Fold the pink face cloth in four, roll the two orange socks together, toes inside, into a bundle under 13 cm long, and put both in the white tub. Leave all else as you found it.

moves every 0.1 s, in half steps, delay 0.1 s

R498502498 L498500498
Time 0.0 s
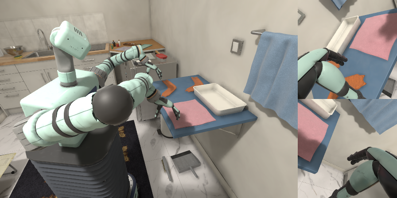C531 R512611387500600500599500485080t513490603i518589604m503590605e474548319 L500604487500600500401500515081t513510603i518411604m503411605e420587529

R496502499
R492504502505502503500
R487508505512504510500e501506494
R477512509520504516500e499506486
R468514513526506523500e500512482
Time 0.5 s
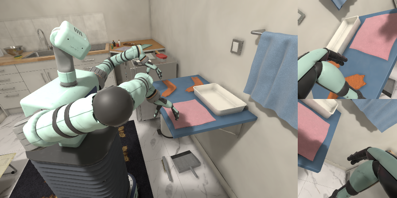C531 R511612388496600504599504484080t513490603i518589604m503590605e474548319 L500604487500600500401500515081t513510603i518411604m503411605e420588529

R461512519533512530500e501518475
R455508526543516538500e501524469
R448500532551520544500e498526464
R444488535556524551500e497534460
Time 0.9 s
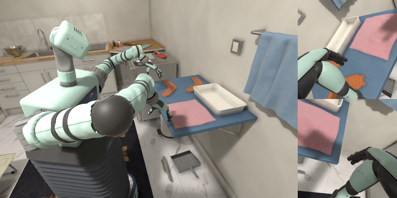C531 R502614393477593530593530480080t513490603i518589604m503590605e474552313 L500604487500600500401500515081t513510603i518411604m503411605e420587529

R445472539562530556500e494536454
R451454537567538563500e489534451
R460434533571544570500e486540448
R477414526575548578500e484546448
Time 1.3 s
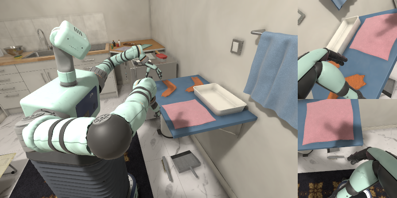C531 R491607404457554572567572485080t513490603i518589604m503590605e473559304 L500604487500600500401500515081t513510603i518411604m503411605e420587529

R500398510576554584500e478542446
R523390491575558590500e473544444
R544390468576560596500e469548445
R568402444576564602500e463546443
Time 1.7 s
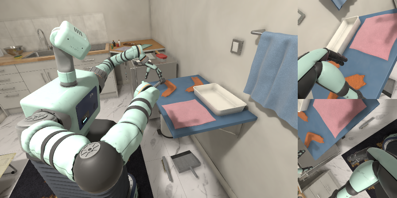C531 R491583407482484597511598518080t513490603i518589604m503590605e468567292 L500604487500600500401500515081t513510603i518411604m503411605e420587529

R585418420575564606500e460542447
R594442397574564611500
R595474381572562613500
R587504372570562612500
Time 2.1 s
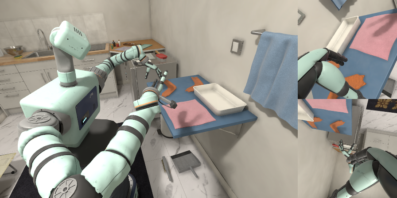C531 R511563390556451567466561572080t513490603i518589604m503590605e459575280 L500604487500600500401500515081t513510603i518411604m503411605e420588529

R573532367568560612500e453522463
R551554370567558608500e451522464
R528574375562558605500e452512470
R504586387557556600500e453506472
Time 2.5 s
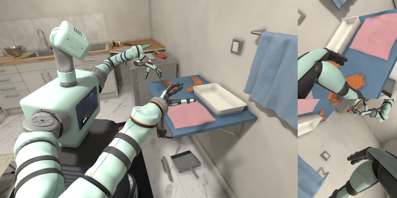C531 R529570361599500515485490598080t513490603i518589604m503590605e448580271 L500604487500600500401500515081t513510603i518411604m503411605e420588529

R482590400552552595500e454500475
R463588416546550588500e456500477
R450582429540548581500e459496480
R440576442533544575500e464496483
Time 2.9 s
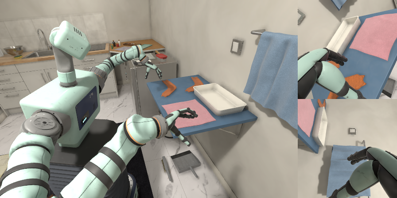C531 R526591338575565493542461582080t513490603i518589604m503590605e437581266 L500604487500600500401500515081t513510603i518411604m503411605e420587529

R434564453527540568500e471492490
R434554461521534559500e471490490
R436544469516528552500e476490493
R442534478512524544500e485492497
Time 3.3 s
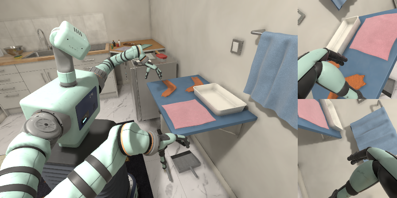C531 R511606327532595494579477556080t513490603i518589604m503590605e429580262 L500604487500600500401500515081t513510603i518411604m503411605e420587529

R451524484510520537500e489494498
R462518488506516527500e491492498
R474512492504510518500e493498497
R483508496502506510500
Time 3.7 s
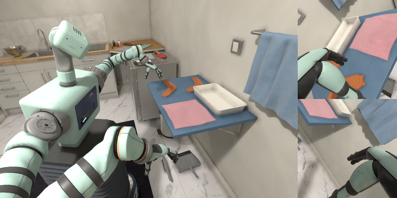C531 R500612324505600499591496542080t513490603i518589604m503590605e425578261 L500604487500600500401500515081t513510603i518411604m503411605e420587529

hold
hold
hold
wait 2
R496502499
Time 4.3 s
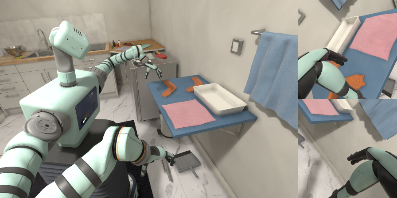C531 R498613323500600500592500539080t513490603i518589604m503590605e425578261 L500604487500600500401500515081t513510603i518411604m503411605e420587529

hold
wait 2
L498502498
L500506498498498500500
L501510494494496501500e512512497
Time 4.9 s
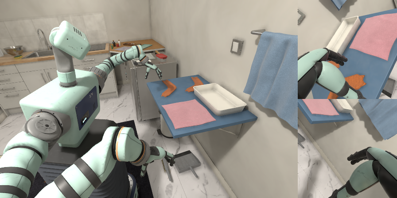C531 R497613323500600500592500540080t513490603i518589604m503590605e424578261 L500604487500600500401500515081t513510603i518411604m503411605e420587529

L504514489488494503500e514526499
L509520484484492503500e518530498
L513526477480492504500e525538494
L517528464477492505500e535544490
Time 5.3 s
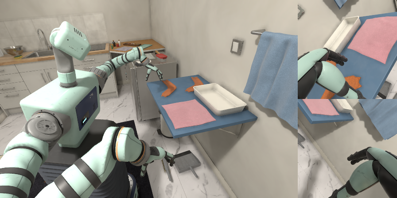C531 R497613323500600500592500540080t513490603i518589604m503590605e425579261 L502607484498600492401499510081t513510603i518411604m503411605e422592528

L520530451475492508500e548550485
L525532435474494510500e561554478
L529530418472496510500e572554472
L527524400472500512500e582550463
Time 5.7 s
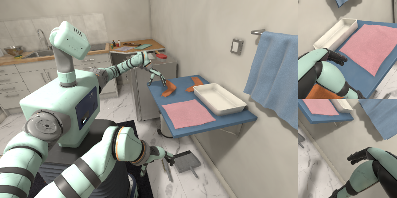C531 R497613323500600500592500540080t513490603i518589604m503590605e424578261 L506613473493596474400494505081t513510603i518411604m503411605e432603525

L525518382474504514500e596546452
L522508366478508513500e604534442
L512502352484512512500e612520432
L500492344490516510500e614504424
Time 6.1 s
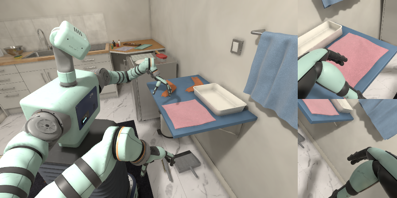C531 R497613323500600500592500539080t513490603i518589604m503590605e424578261 L512617447482588457402484510081t513510603i518411604m503411605e452613515

R498502498 L488486343496518509500e614488413
L477482347503518503500e611470408
L466482354508518500500e602454404
L457484368513516495500e589440401
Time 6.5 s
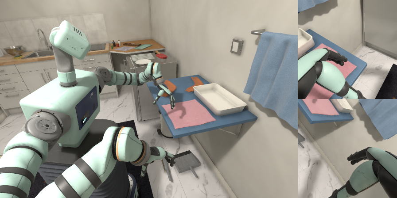C531 R497613323500600500592500539080t513490603i518589604m503590605e424578261 L510614413470586459405478522081t513510603i518411604m503411605e477610497

L450486384518514490500e575426402
L450492403521512485500e561420405
L456496422523508483500e546416410
L462500439522506479500e533416417
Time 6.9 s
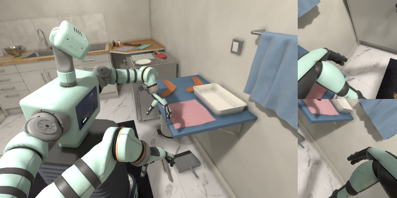C531 R497613323500600500592500539080t513490603i518589604m503590605e424578261 L501612387472593475407480529081t513510603i518411604m503411605e494595475

L470500455520504477500e519420428
L477502468518502478500e511428436
L485502479516500480500e504440446
L491504486513500483500e499448457
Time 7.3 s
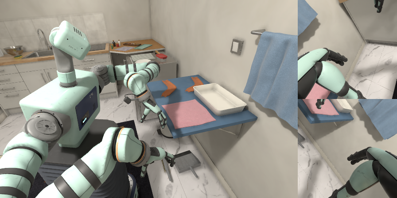C531 R497613323500600500592500540080t513490603i518589604m503590605e424578261 L495612377488599492405491530081t513510603i518411604m503411605e499577459

L494502491509500484500e498460472
L495500497506500489500e495470479
L496500501503500495500
L498500500502500498500
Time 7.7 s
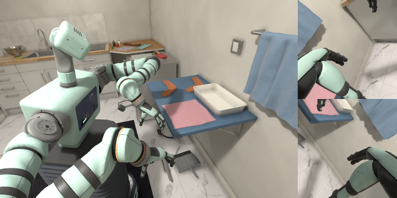C531 R497613323500600500592500540080t513490603i518589604m503590605e424578261 L494613374499600499404499529081t513510603i518411604m503411605e499568452

L498502502
hold
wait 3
L497502503
L497502505
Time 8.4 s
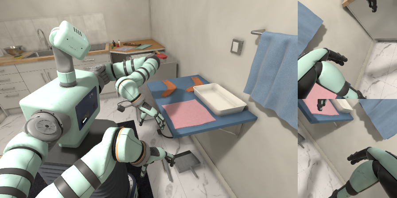C531 R497613323500600500592500540080t513490603i518589604m503590605e424578261 L494613374500600500404500529081t513510603i518411604m503411605e499567451

L497502505
hold
hold
hold
B501504501
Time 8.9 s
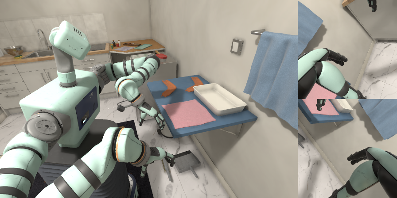C531 R497613323500600500592500540080t513490603i518589604m503590605e424578261 L494613375500600500404500529081t513510603i518411604m503411605e499567451

B503513504
L499502506 B506524507
B509534511
B511544514
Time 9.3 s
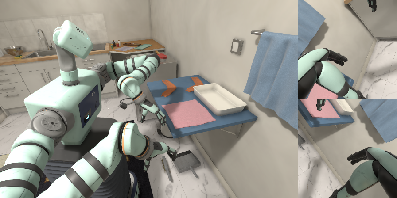C531 R501613330501600500591499541080t513490603i518589604m503590605e428578267 L497613382500600501404500527081t513510603i518411604m503411605e500567458

B513552516
B515558518
B515561519
B515563519
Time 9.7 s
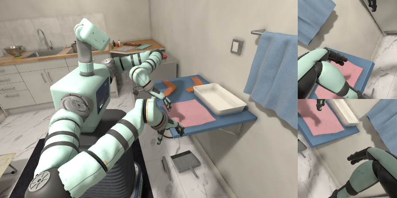C531 R514613360500600500589500546080t513490603i518589604m503590605e443578290 L507613411500600500403500522081t513510603i518411604m503411605e506567484

B515562519
B515559519
B514553517
B512547514
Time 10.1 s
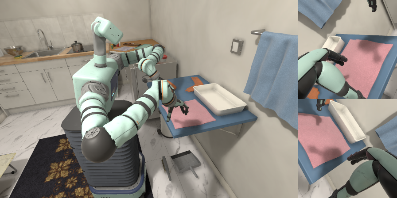C531 R526613392500600500586500551080t513490603i518589604m503590605e459578318 L516613443500600500401500517081t513510603i518411604m503411605e510567516

B509538512
B507528509
B504516505
hold
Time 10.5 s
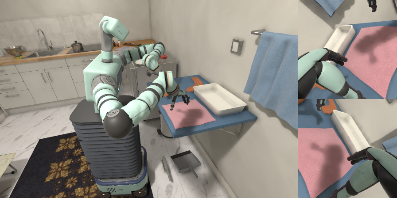C531 R532613412500600499585500553080t513490603i518589604m503590605e468578337 L520613462500600500401500513081t513510603i518411604m503411605e513567536

hold
hold
hold
hold
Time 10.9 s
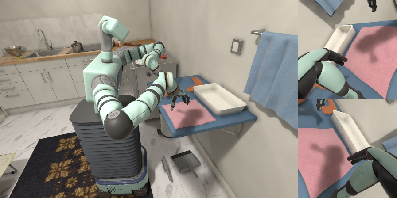C531 R531613410500600500585500553080t513490603i518589604m503590605e469578339 L520613461500600501401500513081t513510603i518411604m503411605e513567538

hold
hold
hold
hold
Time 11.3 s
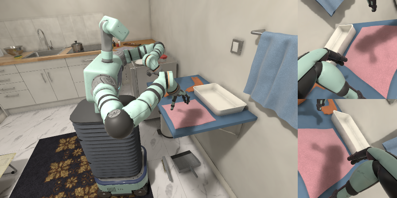C531 R532613411500600500584500553080t513490603i518589604m503590605e469578339 L520613462500600500401500513081t513510603i518411604m503411605e513567538

hold
R493530497t500504501i500497501m500496500 L493530497t500497501i500503501m500504500
R490560492t500509501i500491501m500490500 L492562492t500491501i500509501m500509500
R494580491t500511501i500489501m500488500 L496580491t500488501i500511501m500512500
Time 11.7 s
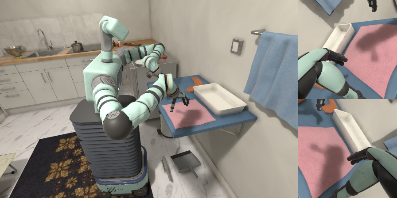C531 R531617410500600500584500554080t513491604i518588605m503588605e468579338 L519617461500600500401500513081t513509604i518412605m503412605e513569537

R501588496t500513500i500488500m500488500 L503588493t500488500i500512500m500512500e505574495
R504578501t500512500i500489500m500488500 L506578499t500489500i500510500m500512500
R507556505t500505500i500499500m500496500 L507558505i500506500m500507500
R503530503t500511500i500493500m500495500 L501532506t500489500i500507500m500504500
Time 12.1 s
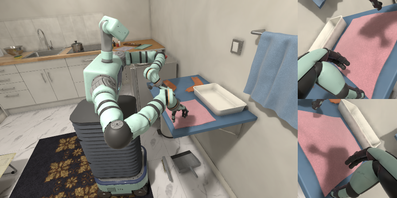C531 R532634409500600500584500554054t513506604i518573605m503573605e467588338 L521634459500600500401500513056t513495605i518427606m503427605e514583535

R497510503t500503500i500498500m500498500 Lt500498500i500501500m500502500
Rt500504500i500496500m500495500 Lt500498500i500501500
Rt500505500i500497500m500498500 L498500500t501484498i500511499m500508499
Rt501520497i500488499m500493499 Lt500499500i500502500m500502500
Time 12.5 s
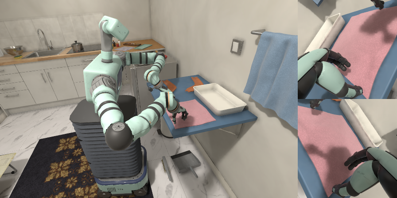C531 R532637409500600500584500554046t513511605i518570606m504569605e467590338 L521636460500600500401500513047t513490605i518430606m504430605e514586536

Rt500501500i500499500m500499500 Lt500490498i500507499m500504499
Rt500495500i500501500 Lt499507500i500496500m500499500
R498500502 Lm500499500
hold
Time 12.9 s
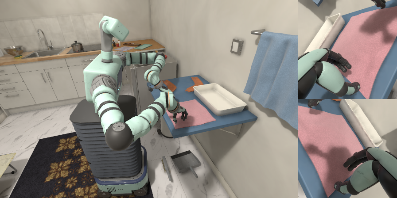C531 R532637409500600500584500553039t513515604i518567606m504567605e467590338 L521637460500600500401500513036t513483604i518435605m504434605e514586536

hold
hold
R499500504
hold
hold
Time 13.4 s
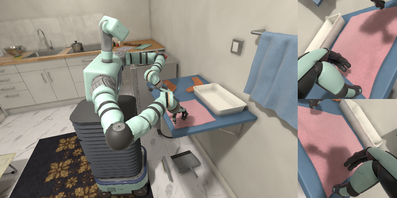C531 R532636410500600500584500553044t513511604i518568605m504568605e468590338 L521637460500600500401500513043t512488604i518432605m504432605e514586536

hold
R502524498 L495522503
R505544495500502500500 L491542504
R505544495 L490544502498502500500
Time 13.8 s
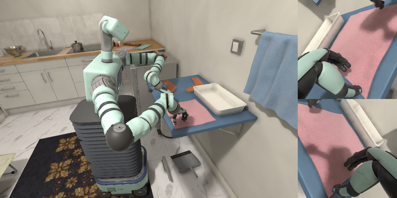C531 R533640409500600500585500553044t513511604i518568605m504568605e468592338 L520640460500600500401500513043t512488604i518432605m504432605e514587536

R502534498500500500500 L494534501
R498518500 L497520503
hold
R498510502 Lm500500501
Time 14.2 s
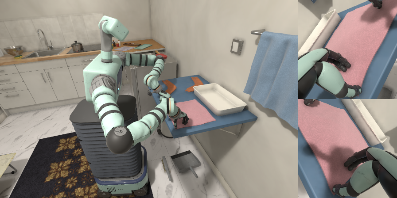C531 R533644409500600500585500553044t513512604i518568605m503568605e467595339 L519644460501600499401501514043t512488604i518432605m504432605e513592536

Rt500499500 Lt501502501
Rt500503500i500497500m500498500 Lt501497501i500503501m500502501
R498506502t500505500i500495500m500495500 Lt500495500i500505500m500505500
L498508502
R498506500t500505500i500495500 L498506502i500505500m500505500
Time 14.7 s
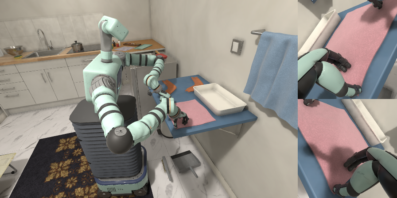C531 R533644409500600500585500553040t512513604i517566605m503565605e467596339 L520644460501600499401501514040t512487605i518434606m503434605e513592536

R496504501i500495500m500496500 Lt500496500i500505500m500505500
Rt500504500i500495500m500496500 Lt500496500i500505500
Rt500504500i500494500m500496500 Li500506500m500505500
R498504500t500504500i500494500m500496500 L497504503t501496500i500506500m500505500
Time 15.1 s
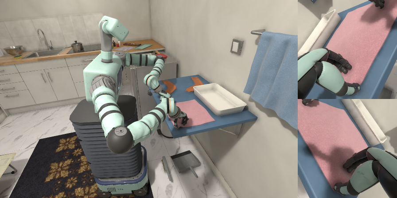C531 R533644409500600500585500553033t512516604i518562606m503561605e467596339 L520644460500600499401501514032t512483604i518438606m504438605e513592536

Rt500504500i500494500m500496501 Lt501496500i500506500
Rt500504500i500493499m500496500 L498506502t500496500i500506500m500505500
Rt500504500i500493499m500495500 Lt500496500i500507499m500505500
Rt500505500i500493500m500495500 Lt500496500i500507499m500505500
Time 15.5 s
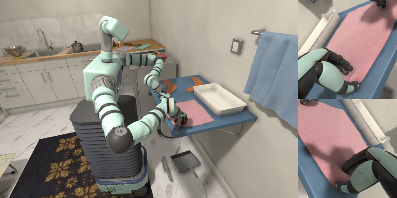C531 R533644409500600500585500553025t512519605i518557606m504557605e467595339 L520644460500600499401501514024t513479604i518443606m504442605e513592536

Rt500505500m500495500 Lt500496500i500507499m500505500
Rt500505500i500494500m500495500 Lt500496500m500505500
Rt500505500i500492499m500495500 Lt500496500i499505500m500505500
Rt500505500i499491499m500495500 Lt500495500i499505500m500505500
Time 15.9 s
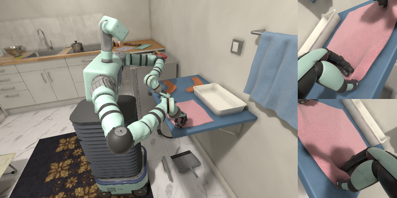C531 R533644409500600500585500553015t512524605i518552606m504552605e467595339 L520644460500600499401500514015t513475605i518448605m504447605e513592536

Rt500505500i499492499m500495500 Lt500495500i500506500m500505500
Rt500505500i499492499m500495500 Lt500495500i500507500m500506500
Rt500505500i500497499m500495500 Lt500495500i500508500m500506500
Rt500506500m500494500 Lt500494500i499509499m500506500
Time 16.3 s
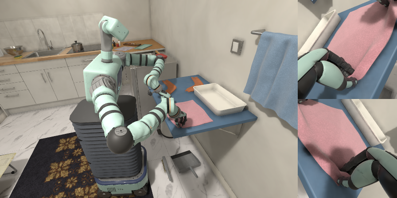C531 R533644409500600501585499553006t512529605i518547607m504547606e467595339 L520644460501600499401501514007t513471605i518452607m504451606e513592536

Rt500507500m500494500 Lt500494500i499510497m500501499
Rt500508499m500499499 L497506505t500493500
R498506498i499497499m500497498 Lt501491497m500505497
Rt501516495i499489497m500493497 Lt502481492i498515494m500510496
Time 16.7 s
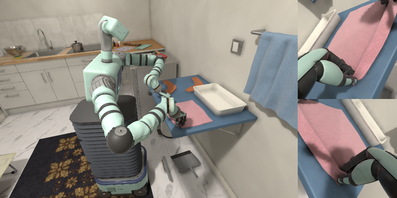C531 R533644409500600500585500553003t513531606i518547606m504545606e467595339 L520644460500600499401500514003t513469606i518455606m504452606e513592536

R500504498t502525489i498483493m500489495 Lt503473486i497522490m500512495
Rt504531484i498479490m501487493 Lt503471485i497523489m500511496
hold
Rm503488494 Lm501508496
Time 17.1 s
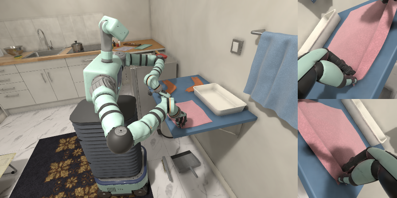C531 R533644409500600500585500553000t513532605i519545606m501544605e467595339 L520644460500600499401500514000t513469605i518456606m503458604e513592536

Rt504530485
R498504500 Lt504470485
hold
R500500500 L499500504
R511478504495500505500 L510478506501498506500
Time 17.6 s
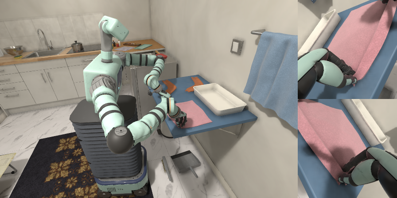C531 R533644409500600500585500553000t512532605i518545606m501543606e467595339 L520644460500600499401500514000t513469605i518456606m504458605e513592536

R524452507492500512500 L525454509503498514500
R539442510489500517500 L541442511504498520500
R552442513486500520500 L554442515505498523500
R561450517485500524500 L565452516504500528500
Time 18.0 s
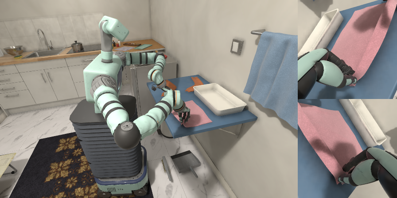C531 R538636410492600496584509553000t512532605i518545606m501542606e475592342 L525636461491600501401491513000t513469605i518456606m504458605e514585538

R565462518483500526500 L571464517505500532500
R569486517481500527500 L576484518503500534500
R569508517479498527500 L578508518503500534500
R563530517481498525500 L572532519503500530500
